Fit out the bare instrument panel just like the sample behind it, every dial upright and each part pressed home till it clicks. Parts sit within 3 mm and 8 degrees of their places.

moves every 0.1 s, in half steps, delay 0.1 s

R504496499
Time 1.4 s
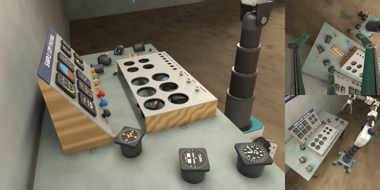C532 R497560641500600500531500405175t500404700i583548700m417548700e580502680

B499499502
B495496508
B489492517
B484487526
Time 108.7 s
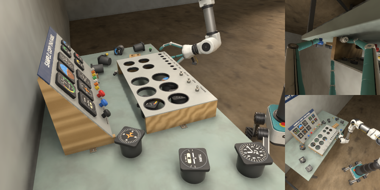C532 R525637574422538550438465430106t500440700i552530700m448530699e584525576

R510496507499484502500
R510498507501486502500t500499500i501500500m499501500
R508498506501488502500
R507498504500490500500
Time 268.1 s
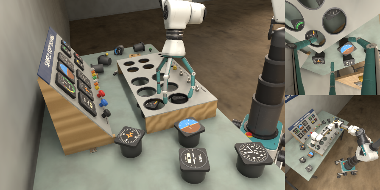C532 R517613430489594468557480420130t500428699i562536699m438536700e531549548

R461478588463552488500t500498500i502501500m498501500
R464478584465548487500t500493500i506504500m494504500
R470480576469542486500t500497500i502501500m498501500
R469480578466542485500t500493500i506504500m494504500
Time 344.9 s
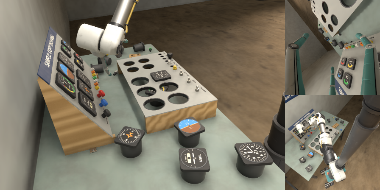C532 R454592491501552586413543475175t500404700i583548700m417548700e510506486

hold
hold
hold
R502492501e495492489
R502478501e493472483
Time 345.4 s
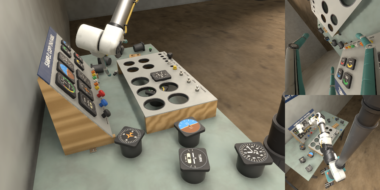C532 R454592491501552586413543475175t500404700i583548700m417548700e510506486

R502460501e492448479
R504442499e494430479
R504432499e494424479
R504432499e494426481
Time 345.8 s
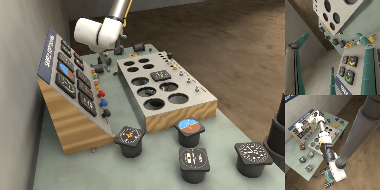C532 R454584491501551586413543475175t500404700i583548700m417548700e510495484

R502434499e495430483
R502440501e493436483
R502438501e492434481
R504444501e492436479
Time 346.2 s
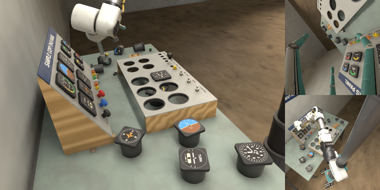C532 R454574491501552586413543475175t500404700i583548700m417548700e510482481

R504456501e491446478
R504474499e492464479
hold
hold
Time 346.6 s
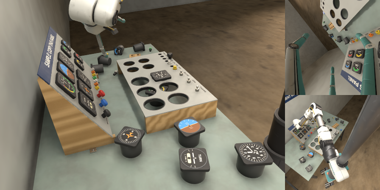C532 R454569491501552586413543475175t500404700i583548700m417548700e509474479

hold
hold
R515506495497488484500
R526516490495476468500
R540526486494462452500
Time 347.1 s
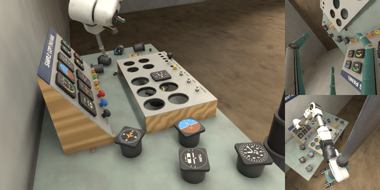C532 R455570491500552585416546472175t500404700i583548700m417548700e509473479

R547530484493454442500
R553534480492450438500
R553534480492448436500
R551534481493452440500
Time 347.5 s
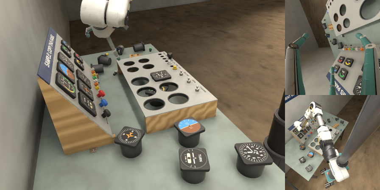C532 R462576488496556583444567452175t500404700i583548700m417548700e510470479

R545530483494456445500
R540526486495460454500
R538524487495462456500
R542526486497458453500
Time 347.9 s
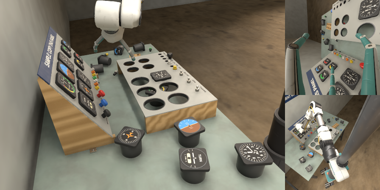C532 R468581485493560580480577440175t500404700i583548700m417548700e510469479

R545530483495454449500
R545532483497452449500
R543530483496452451500
R540528486497456455500
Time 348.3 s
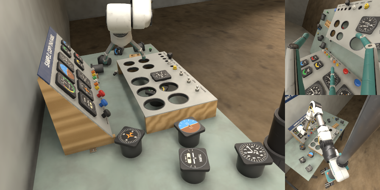C532 R475586482490564577518577438175t500404700i583548700m417548700e510469479

R538524487498460459500
R540526486498456457500
R545530483499450452500
R549534481499444448500
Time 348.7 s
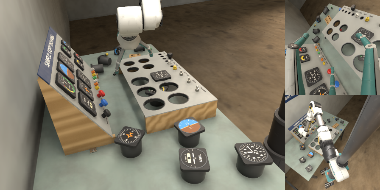C532 R480591479488567573550568446175t500404700i583548700m417548700e510468478

R551536481501442448500e493516498
R547534482500444452500
R541530484500450458500
R536532487500458465500
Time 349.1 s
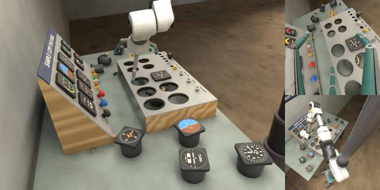C532 R488598476485571569581549468175t500404700i583548700m417548700e509470477

R530536489500464471500
R521544492500476479500
R512550497
R504554501
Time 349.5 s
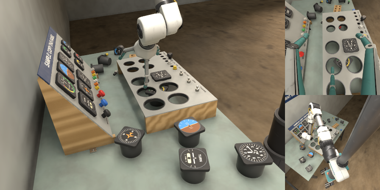C532 R492604474483573566592535485175t500404700i583548700m417548700e507474476

R502556508
R498556515502500501500
R497554524507500502500
R497552526514500504500
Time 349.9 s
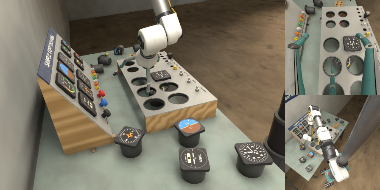C532 R491614476484573567593534486175t500404700i583548700m417548700e505483474

R496548528518500505500
R496548530523500506500
R498546528521502506500
R506534521516514504500
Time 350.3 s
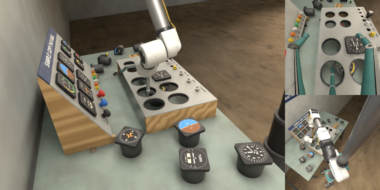C532 R490622481482565574592538489175t500404700i583548700m417548700e503495472

R517516514509528503500
R525504507506540500500
R530498504504544501500
R531496499504546501500
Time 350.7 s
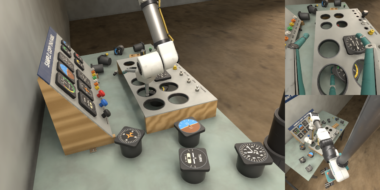C532 R493625483493560580589540478175t500404700i583548700m417548700e503501471

R530496497506548500500
R530494495508548498500
R530494495508548498500
R531496493510546497500
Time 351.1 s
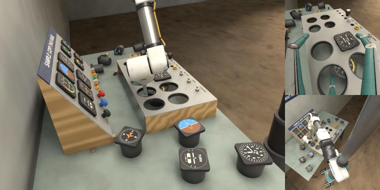C532 R499624483514557581580541457175t500404700i583548700m415547699e502503470

R531496493510546497500m502502500
R531496491511546495500m502503501
R529494492510544493500m503504501
R523496493508530493500m504504501
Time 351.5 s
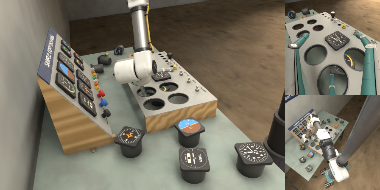C532 R505624482536552577567543439175t500404700i583548700m414546699e502507469

Rm504505500
R510498499501506498500m504505500
Rm504505500
Rm504504500
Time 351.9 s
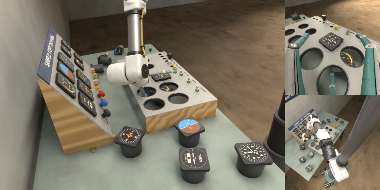C532 R507623481545550574561544434175t500404700i583548700m416548700e502508469

hold
R502496499m502502500
R506496498503506497500m501501500
R513496494507520496500m501500500
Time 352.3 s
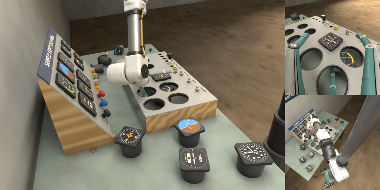C532 R507623481545549574561544434175t500404700i583548700m418551699e502508469

R520496490510532493500
R521494487513540488500m501499501
R525496486514542485500
R527496486516542483500m502500501
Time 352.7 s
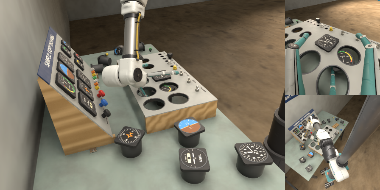C532 R511622479560543568551545427175t500404700i583548700m415549699e503514467

R529496485515540481500
R530496487513540481500m503501501
R534498488511538482500
R535498490508536485500m505502501
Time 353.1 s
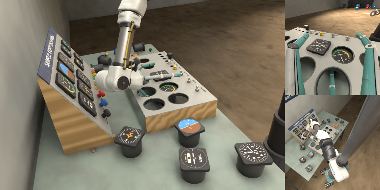C532 R515621475577531555537548420175t500404700i583548700m415547699e504522464

R536498494505530488500
R536498496502526491500
R534496496501520496500m505503501
R532496497501518498500m505503501
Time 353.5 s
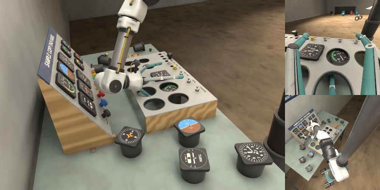C532 R521621473587525541525549416175t500404700i583548700m416547699e504524465

R530496497499516498500m505502501
R530498497499516498500
R527498494499516498500
R524498491499518498500
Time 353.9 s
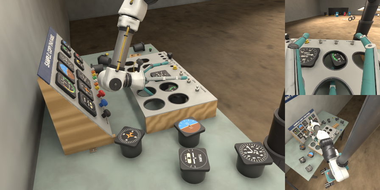C532 R526621472591524533518549415175t500404700i583548700m417549699e504523466

R518496491499516498500
R512496492
R499490496498502501500m504500501
R479482498497494505500
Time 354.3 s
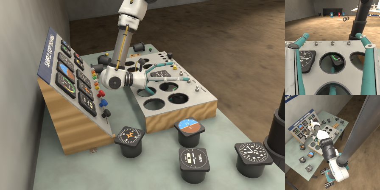C532 R528621470594524526511549414175t500404700i583548700m417549699e504522467

R457470494497490509500
R438462489495492512500m498499500
R430454483496496516500m497499500
R429448479495498518500m497499500
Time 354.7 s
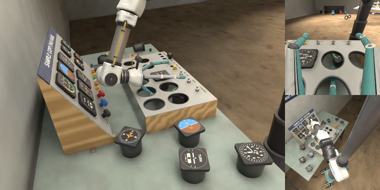C532 R521617469591529529513548413175t500404700i583548700m419549700e503518467

R434438480494500523500
R444428481493500525500
R452422485491500526500
R459420487491500526500
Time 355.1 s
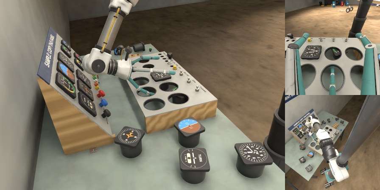C532 R509608465587541528507546411175t500404700i583548700m417548700e502504469

R454432491491500526500
R436454496490500530500
R423474500490500530500
R418486503490500530500
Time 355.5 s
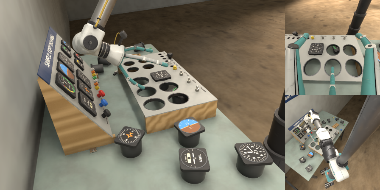C532 R500600464579555526500542409175t500404700i583548700m417548700e503492471

R420492503491500528500
R418492505492500529500
R418492505492500529500
R418492505490500530500
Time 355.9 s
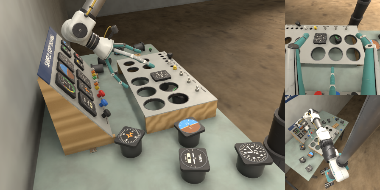C532 R485600464570568522494537407175t500404700i583548700m417548700e503489472

R420492505490500528500
R422492504491500528500
R437494504493500525500
R459494502
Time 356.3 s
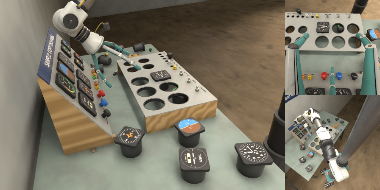C532 R471600464558579518489530405175t500404700i583548700m417548700e504488472

R480496502
R492496500499500504500
hold
hold
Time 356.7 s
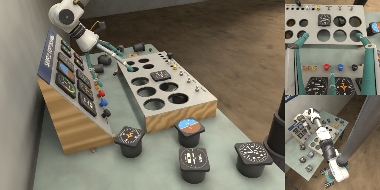C532 R466600464554583517487528405175t500404700i583548700m417548700e504488472

hold
hold
R502496508
R501496512
R502496514
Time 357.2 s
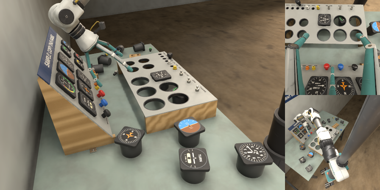C532 R466600464554583517487528405175t500404700i583548700m417548700e504488472

hold
hold
R502498501
hold
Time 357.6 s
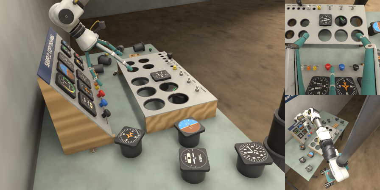C532 R466600466554583517487528405175t500404700i583548700m417548700e504488472

hold
hold
hold
B496502498
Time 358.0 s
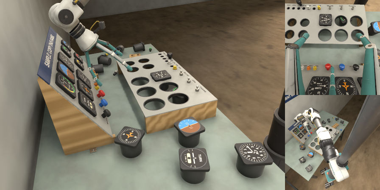C532 R466600466554583517487528405175t500404700i583548700m417548700e504488472

B489506495
B480512492
B472518489
B464523486
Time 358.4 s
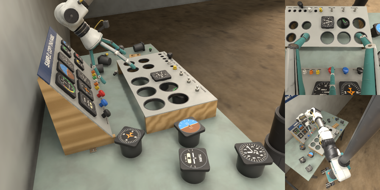C532 R472600476554582516485528405175t500404700i583548700m417548700e511487482

B458526483
B452529480
B448532478
B444535477
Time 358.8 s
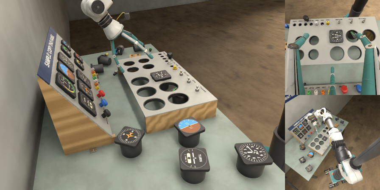C532 R494600500555583513479528406175t500404700i583548700m417548700e533486504

B442536476
B441537476
B441537475
B441537475
